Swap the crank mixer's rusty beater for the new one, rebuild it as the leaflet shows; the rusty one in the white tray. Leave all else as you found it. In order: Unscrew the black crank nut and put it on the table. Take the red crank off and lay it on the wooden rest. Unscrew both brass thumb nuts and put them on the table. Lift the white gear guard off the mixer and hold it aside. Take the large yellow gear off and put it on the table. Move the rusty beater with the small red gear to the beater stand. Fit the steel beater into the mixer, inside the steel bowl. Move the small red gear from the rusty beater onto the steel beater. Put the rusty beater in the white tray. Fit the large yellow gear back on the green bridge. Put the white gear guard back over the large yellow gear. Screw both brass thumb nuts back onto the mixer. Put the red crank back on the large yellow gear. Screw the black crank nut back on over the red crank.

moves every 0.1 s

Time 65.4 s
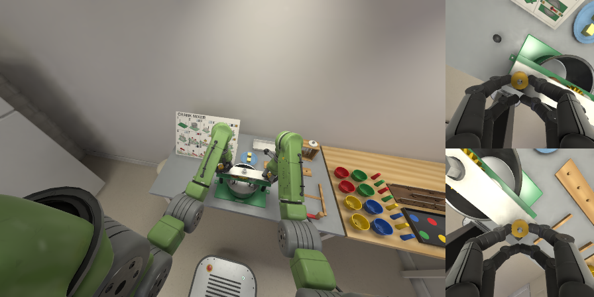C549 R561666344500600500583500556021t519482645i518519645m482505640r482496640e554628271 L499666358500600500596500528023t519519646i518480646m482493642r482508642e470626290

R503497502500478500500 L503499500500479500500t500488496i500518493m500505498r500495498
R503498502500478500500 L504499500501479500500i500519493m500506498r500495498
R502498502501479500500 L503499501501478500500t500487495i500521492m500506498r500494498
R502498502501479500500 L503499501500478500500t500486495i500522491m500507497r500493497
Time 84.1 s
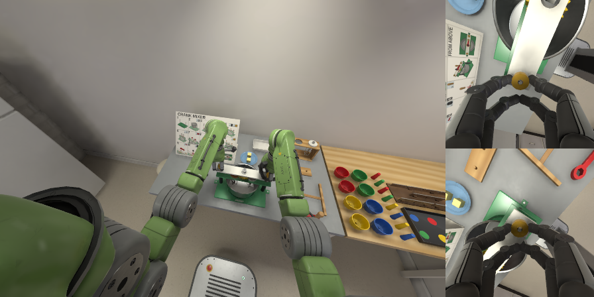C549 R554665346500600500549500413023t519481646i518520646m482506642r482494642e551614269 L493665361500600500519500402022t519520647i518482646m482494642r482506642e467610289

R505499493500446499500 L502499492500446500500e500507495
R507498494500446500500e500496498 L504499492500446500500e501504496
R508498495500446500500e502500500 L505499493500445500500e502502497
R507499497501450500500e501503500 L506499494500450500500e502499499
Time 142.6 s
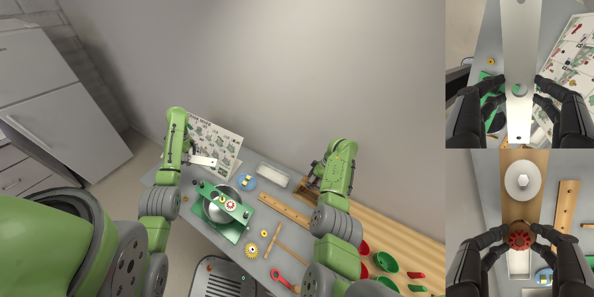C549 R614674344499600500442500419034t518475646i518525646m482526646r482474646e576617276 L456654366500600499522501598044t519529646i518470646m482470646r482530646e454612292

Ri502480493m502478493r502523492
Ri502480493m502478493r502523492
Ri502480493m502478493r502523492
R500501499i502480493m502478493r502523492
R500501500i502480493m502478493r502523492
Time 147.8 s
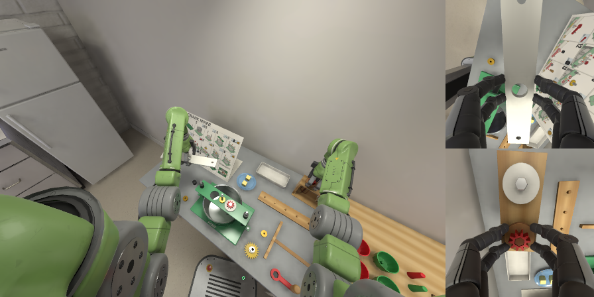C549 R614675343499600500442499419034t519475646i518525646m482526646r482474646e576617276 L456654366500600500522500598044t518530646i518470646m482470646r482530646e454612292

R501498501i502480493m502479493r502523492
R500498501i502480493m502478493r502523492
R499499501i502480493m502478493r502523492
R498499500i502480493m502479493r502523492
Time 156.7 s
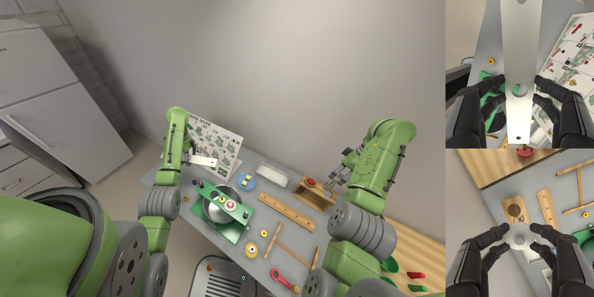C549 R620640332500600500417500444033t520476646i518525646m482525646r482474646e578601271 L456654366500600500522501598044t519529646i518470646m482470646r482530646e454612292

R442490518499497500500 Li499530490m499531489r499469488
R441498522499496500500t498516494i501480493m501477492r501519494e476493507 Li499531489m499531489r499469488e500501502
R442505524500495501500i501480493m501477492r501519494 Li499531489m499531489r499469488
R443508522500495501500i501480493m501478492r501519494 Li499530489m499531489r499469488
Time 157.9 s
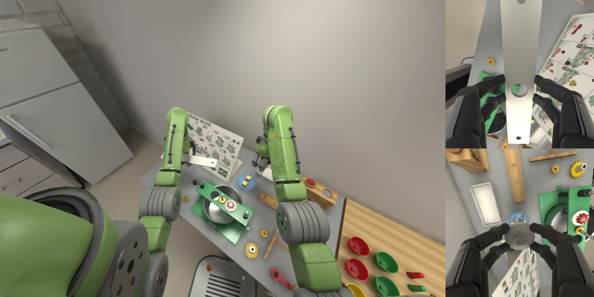C549 R542642349501600499431500427033t519476646i518525646m482525646r482474646e547604276 L456654366500600500522501598044t519529646i518470646m482470646r482530646e455613292

R439500490501495501500i502480493m502477492r502519495 Li498531489m498531489r498469488
R440500486501495501500i502480493m502477492r502519494 Li498530489m498531489r498469488
R442501481500496501500i502480493m502477492r502519494 Li498530490m498531489r498469488
R444501474500496501500i502480493m502477492r502519494 Li498530490m498531489r498469488
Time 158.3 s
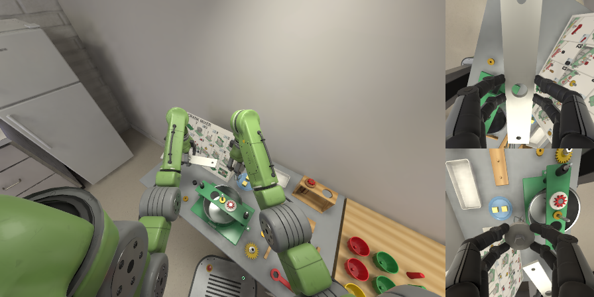C549 R515643344501600500437501423033t519476646i518524646m482525646r482474646e537606274 L456654366500600499522501598044t519529646i518470646m482470646r482530646e455613292

R447501468500496501500i502480493m502477492r502519494 Li498531489m498531489r498469488
R454500467500496501500i502480493m502477492r502519494 Li498531489m498531489r498469488
R464501470i502480493m502477492r502519494 Li498530489m498531489r498469488
R475500476499498501500i502480493m502477492r502519494 Li498530490m498531489r498469488
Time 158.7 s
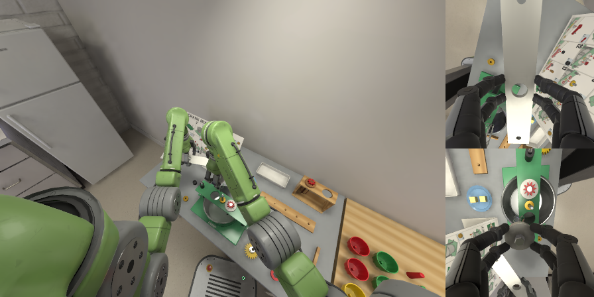C549 R496643332501600500441501420033t519476646i518524646m482525646r482474646e530608268 L456654366500600499522501598044t519529646i518470646m482470646r482530646e455613292

R487500485i502480493m502477492r502519494 Li498530490m498531489r498469488
R495500493i502480493m502477492r502519494 Li498531490m498531489r498469488
R498499497i502480493m502477492r502519494 Li498531489m498531489r498469488
Ri502480493m502477492r502519494 Li498531489m498531489r498469488
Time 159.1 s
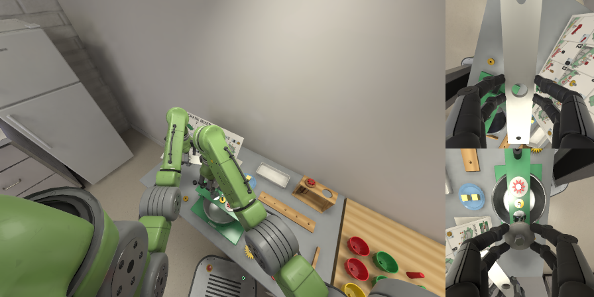C549 R490644327500600500442500419033t519476646i518524646m482525646r482474646e528608266 L456654366500600499522501598044t519529646i518470646m482470646r482530646e455613292

Ri502480493m502477492r502519494 Li498531489m498531489r498469488
Ri502480493m502477492r502519494 Li498531489m498531489r498469488
Ri502480493m502477492r502519494 Li498531489m498531489r498469488
Ri502480493m502477492r502519494 Li498531489m498531489r498469488
R503499499i502480493m502477492r502519494 Li498531489m498531489r498469488
Ri502480493m502477492r502519494e503493497 Li498531489m498531489r498469488
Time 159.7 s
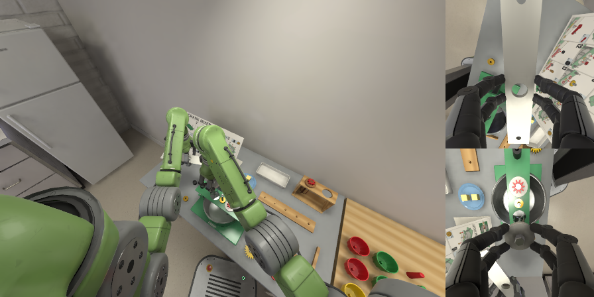C549 R490644327500600499442499419033t519476646i518524646m482525646r482474646e529608266 L456654366500600500522500598044t519529646i518470646m482470646r482530646e455613292

Ri502480493m502477492r502519494e502493497 Li498531489m498531489r498469488
R501499498i502480493m502477492r502519494 Li498531489m498531489r498469488
Ri502480493m502477492r502519494 Li498531489m498531489r498469488
Ri502480493m502477492r502519494 Li498531489m498531489r498469488
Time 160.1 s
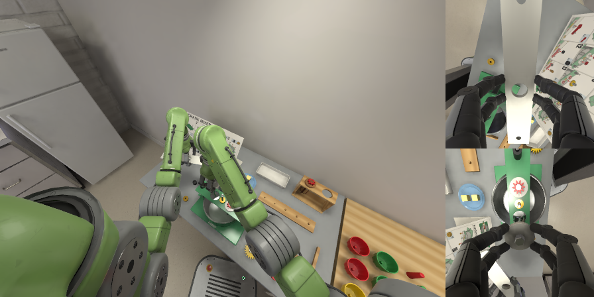C549 R490644327500600499442499419033t519476646i518524646m482525646r482474646e529608266 L456654366500600500522501598044t519529646i518470646m482470646r482530646e455613292

Ri502480493m502477492r502519494e501496498 Li498531489m498531489r498469488
Ri502480493m502477492r502519494 Li498531489m498531489r498469488
Ri502480493m502477492r502519494 Li498531489m498531489r498469488
Ri502481493m502477492r502519494 Li498531489m498531489r498469488
Ri502481493m502477492r502519494 Li498531489m498531489r498469488
Ri502481493m502477492r502519494 Li498531489m498531489r498469488
R501500498i502481493m502477491r502519494 Li498531489m498531489r498469488
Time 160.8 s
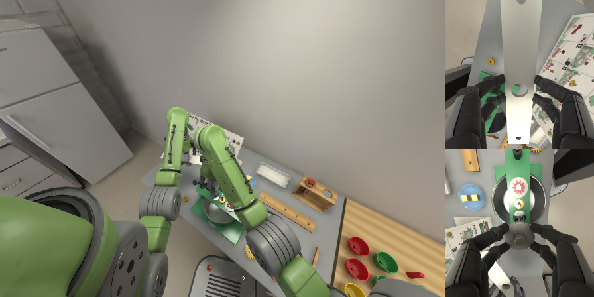C549 R490644327500600499442499419033t519476646i518524646m482525646r482474646e529607265 L456654366500600500522501598044t519529646i518470646m482470646r482530646e455613292

R501504498501499500500i502481493m502477491r502519494 Li498531489m498531489r498469488
R501509498i502481493m502477491r502519494e501505498 Li498531489m498531489r498469488e500501501
R501511498500499500500i502481494m502477492r502519494e501506500 Li498531489m498531489r498469488
R501512498500498500500i502481494m502477492r502519494e501506499 Li498531489m498531489r498469488
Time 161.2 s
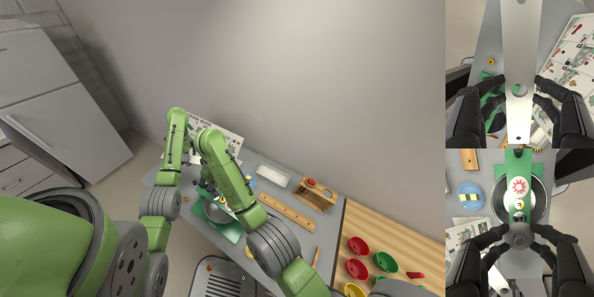C549 R490647327500600500443500418033t519476646i518524646m482525646r482474646e529609265 L456654366500600500522500598044t519529646i518470646m482470646r482530646e455613292

R501515499500498500500i502481494m502477492r502519494e501506498 Li498531489m498531489r498469488
R500519499500497500500i502481494m502477492r502519494 Li498531489m498531489r498469488
R501525498501496500500i502481494m502477492r502519494 Li498531489m498531489r498469488
R501530498501495500500i502481494m502477492r502519494 Li498531489m498531489r498469488
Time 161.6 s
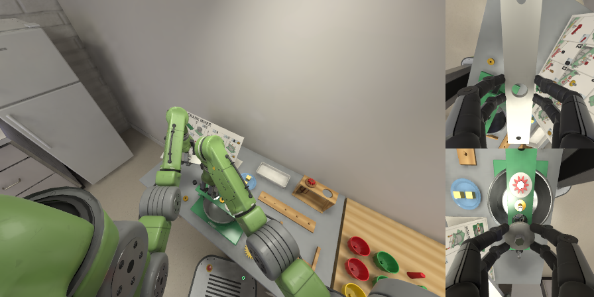C549 R490656327501600500447500415033t519476646i518524646m482525646r482474646e530614264 L456654366500600500522500598044t519529646i518470646m482470646r482530646e455613292

R501532498500494501500i502481494m502477492r502519494 Li498531489m498531489r498469488
R501529499500495501500i502481494m502477492r502519494 Li498531489m498531489r498469488
R501521499501497500500i503481494m502477492r503519494 Li498531489m498531489r498469488
R501512499i503481494m502477492r503519494 Li498531489m498531489r498469488
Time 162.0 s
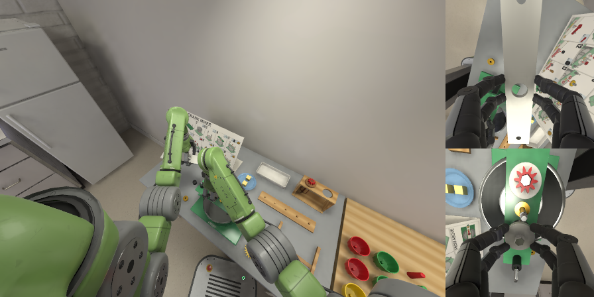C549 R490668327500600500453500412033t519476646i518524646m482525646r482474646e530621263 L456654366500600500522501598044t519529646i518470646m482470646r482530646e455613292

R501505498i503481494m503477492r503519494 Li498531489m498531489r498469488
Ri503481494m503477492r503519494 Li498531489m498531489r498469488
Ri503481494m503477492r503519494 Lt501479493i498531489m498531489r498469488
Ri503481494m503477492r503519494 Li498531489m498531489r498469488
Ri503481494m503477492r503519494 Li498531489m498531489r498469488
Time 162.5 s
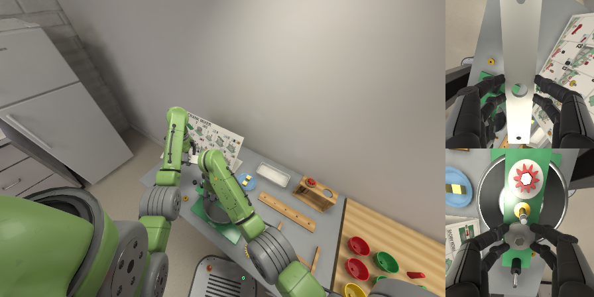C549 R490670327500600501453501412033t519476646i518524646m482525646r482474646e531622262 L456654366500600500522501598044t520529646i518470646m482470646r482530646e455613292

Ri503481494m503477492r503519494 Li498531489m498531489r498469488
Ri503481494m503477492r503519494 Li498531489m498531489r498469488
Ri503481494m503477492r503519494 Li498531489m498531489r498469488
Ri503481494m503477492r503519494 Li498531489m498531489r498469488
Ri503481494m503477492r503519494 Li498531489m498531489r498469488
Ri503481494m503477492r503519494 Li498531489m498531489r498469488
Ri503481494m503477492r503519494 Lt499479493i498531489m498531489r498469488
R501502499i503481494m503477492r503519494 Li498531489m498531489r498469488
R501504499i503481494m503477492r503519494 Li498531489m498531489r498469488
R501504499i503481494m503477492r503519494 Li498531489m498531489r498469488
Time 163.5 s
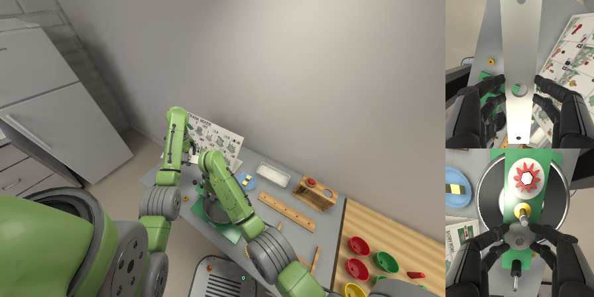C549 R490671327500600500453501412033t519476646i518524646m482525646r482474646e531622262 L456654366500600500522501598044t519529646i518470646m482470646r482530646e455613292

R500503499500500501500i503481494m503477492r503519494 Li498531489m498531489r498469488
R500503498i503481494m503477492r503519494 Li498531489m498531489r498469488
R501503498i503481494m503477492r503519494 Li498531489m498531489r498469488
R501503499i503481494m503477492r503519494 Li498531489m498531489r498469488
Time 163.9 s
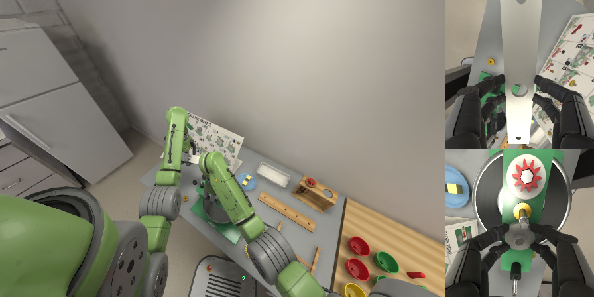C549 R490673327500600500453500412033t519476646i518524646m482525646r482474646e531623262 L456654366500600500522501598044t519529646i518470646m482470646r482530646e455613292

R501503499i503481494m503477492r503519494 Li498531489m498531489r498469488
R501501499500500500500i503481494m503477492r503519495 Li498531489m498531489r498469488
R501501498i503481494m503477492r503518495 Li498531489m498531489r498469488
Ri503481494m503477492r503518495 Li498531489m498531489r498469488
Ri503481494m503477492r503519495 Li498531489m498531489r498469488
Rt499513496i502486496m502483494r502514496 Li498531489m498531489r498469488
R501500498t500504499i501495499m501494499r501505499 Li498531489m498531489r498469488
R501498498t500499500i500501500m500501500r500499500 Li498531489m498531489r498469488
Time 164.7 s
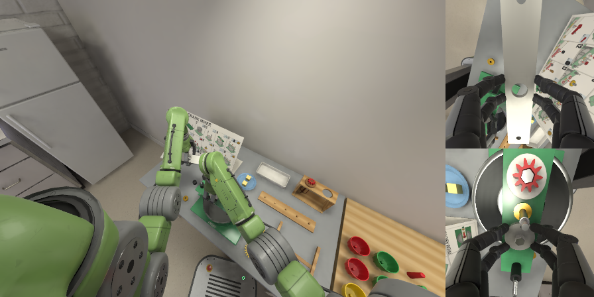C549 R490673327500600500453500412034t519475647i518525646m482526646r482474646e531624262 L456654366500600500522500598044t519529646i518470646m482470646r482530646e455613292

Rt500499500i500501500m500501500r500499500 Li498531489m498531489r498469488
Rt500498500i500501500m500501500r500498500 Li498531489m498531489r498469488
Rt500498500i500502500m500502500r500498500 Li498531489m498531489r498469488
Rt500494500i500505500m500505500r500495500 Li498531489m498531489r498469488
Rt499493500i500506500m500506500r500494500 Li498531489m498531489r498469488
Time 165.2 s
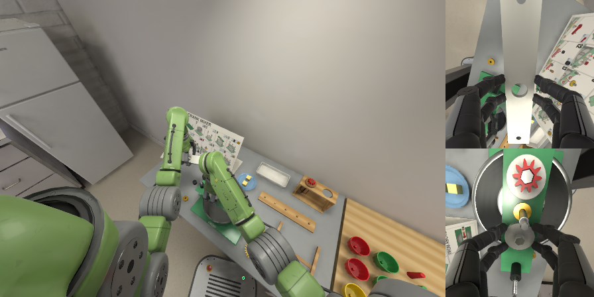C549 R490673327500600500453500412041t519471647i518529646m482529647r482470646e531624262 L456654366500600500522501598044t519529646i518470646m482470646r482530646e455613292

Rt499496500i500504500m500503500r500497500 Li498531489m498531489r498469488
Li498531489m498531489r498469488
Li498531489m498531489r498469488
Li498531489m498531489r498469488
Li498531489m498531489r498469488
Li498531489m498531489r498469488
Li498531489m498531489r498469488
Li498531489m498531489r498469488
R501497499t500501500i500499500m500499500r500501500 Li498531489m498531489r498469488
R501488499i500499500 Li498531489m498531489r498469488
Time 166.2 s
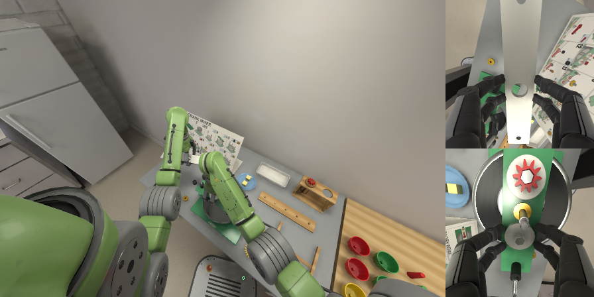C549 R490672327500600500453500412049t518467647i518532646m482532647r482467646e531623262 L456654366500600500522501598044t519529646i518470646m482470646r482530646e455613292

R503477497i500499500 Li498531489m498531489r498469488
R510470490i500501500 Li498531489m498531489r498469488
R520467483500501500500i500501500 Li498531489m498531489r498469488
R534473476 Li498531489m498531489r498469488
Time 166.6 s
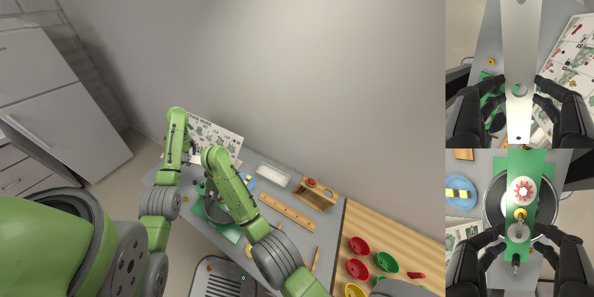C549 R495661323499600501452500412048t518468647i518532646m482532647r482468646e534618259 L456654366500600499522501598044t519529646i518470646m482470646r482530646e455613292

R545481472499501499500 Li498531489m498531489r498469488
R553490475499501499500e525500471 Li498531489m498531489r498469488
R558497482499502499500e522506475 Li498531489m498531489r498469488e500496500
R560502490e518505478 Li498531489m498531489r498469488
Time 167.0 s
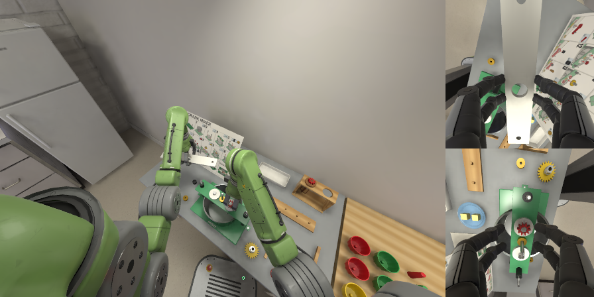C549 R516655314499600501451500413048t518468647i518532646m482532647r482468646e544618246 L456653366500600499522501598044t519529646i518470646m482470646r482530646e455612293

R560504496499501499500e514505485 Li498531489m498531489r498469488e500497500
R560506502499501499500e510505492 Li498531489m498531489r498469488
R560506507500502499500 Li498531489m498531489r498469488
R560507511500502499500 Li498531489m498531489r498469488
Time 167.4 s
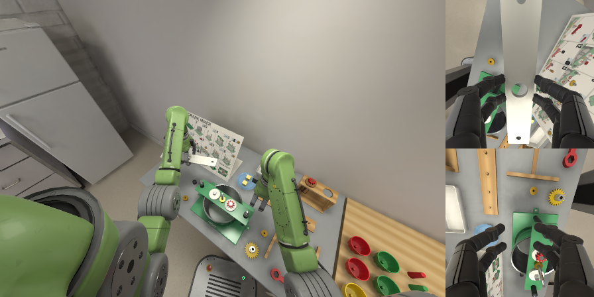C549 R542656315499600500449500414048t518468647i518532646m482532647r482468646e549620242 L456653366500600500522501598044t519529646i518470646m482470646r482530646e455611292

R559508513 Li498531489m498531489r498469488
R559508516500501499500 Li498531489m498531489r498469488
R558507519500502499500 Li498531489m498531489r498469488
R557507521 Li498531489m498531489r498469488
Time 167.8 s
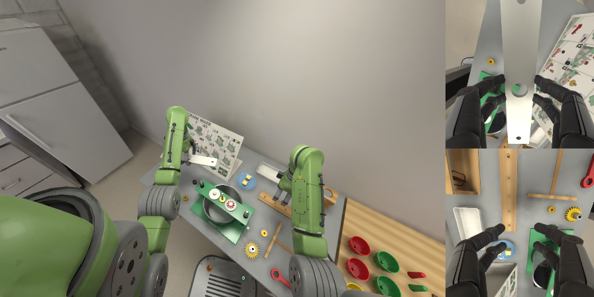C549 R567660322499600500447499415048t518468647i518532646m482532647r482468646e554620250 L456653366500600500522500598044t519529646i518470646m482470646r482530646e455611292

R556507523 Li498531489m498531489r498469488
R556508524501502499500 Li498531489m498531489r498469488
R555508524e524494530 Li498531489m498531489r498469488
R555507525e527492532 Li498531489m498531489r498469488e500498501
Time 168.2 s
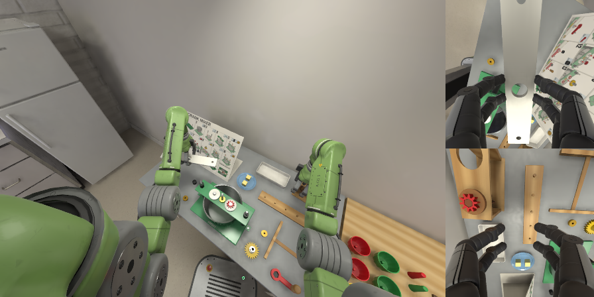C549 R591664332499600499445499416048t518468647i518532646m482532647r482468646e563618263 L456653366500600500522500598044t519529646i518470646m482470646r482530646e455611292

R552506525501501499500 Li498531489m498531489r498469488
R545506522 Li498531489m498531489r498469488
R536504517501501499500 Li498531489m498531489r498469488
R523502510 Li498531489m498531489r498469488
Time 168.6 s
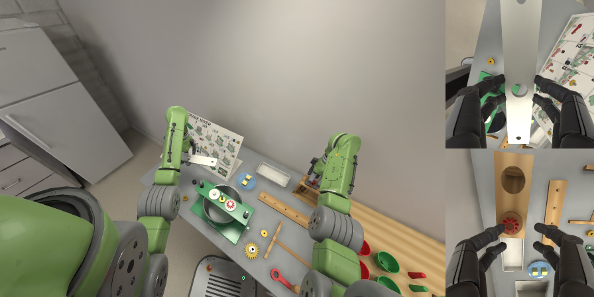C549 R611666342499600499445498417048t518468647i518532646m482532647r482468646e574614275 L456653366500600500522500598044t519529646i518470646m482470646r482530646e454610291

R512501505 Li498531489m498531489r498469488
R505500501 Li498531489m498531489r498469488
Li498531489m498531489r498469488
Li498531489m498531489r498469488
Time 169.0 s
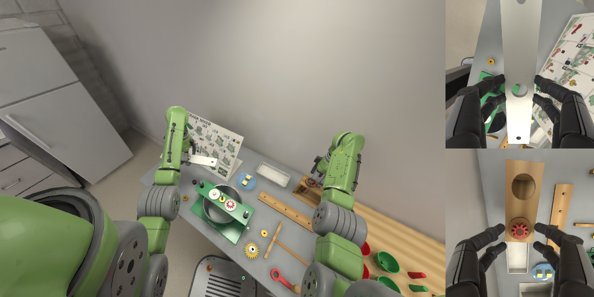C549 R614666344499600500444499417048t518468647i518532646m482532647r482468646e576613277 L456653366500600500522500598044t519529646i518470646m482470646r482530646e454610291

Li498531489m498531489r498469488
Li498531489m498531489r498469488
Li498531489m498531489r498469488
R499499499 Li498531489m498531489r498469488
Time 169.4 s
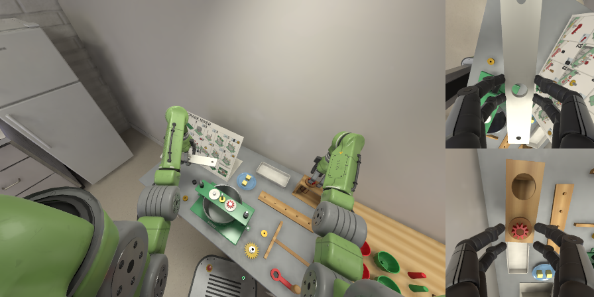C549 R614666344499600500444499417048t518468647i518532646m482532647r482468646e576613277 L456653366500600499522501598044t519529646i518470646m482470646r482530646e454610291

R498499500 Li498531489m498531489r498469488
Li498531489m498531489r498469488
Li498531489m498531489r498469488
Li498531489m498531489r498469488
Li498531489m498531489r498469488
Li498531489m498531489r498469488
Li498531489m498531489r498469488
Li498531489m498531489r498469488
Li498531489m498531489r498469488
Li498531489m498531489r498469488
Li498531489m498531489r498469488
Li498531489m498531489r498469488
R499503498t500506500i500495500m500494500r500505500 Li498531489m498531489r498469488
